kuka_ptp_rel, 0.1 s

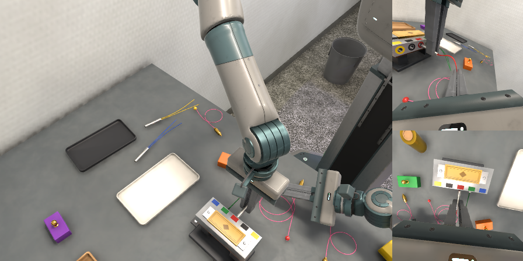R joints 91 -2 -120 85 -87 60 66, 557 99 81, 1 1 -100, 34 -94 0, 8. L joints 36 53 -92 121 138 24 114, 461 71 50, 55 -75 -37, -60 -67 44, 0. Torso joints 797. Base. Camera 830 351 797, -29 -57 -77, -89 45 0

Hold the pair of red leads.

R: GRIP(0.3)
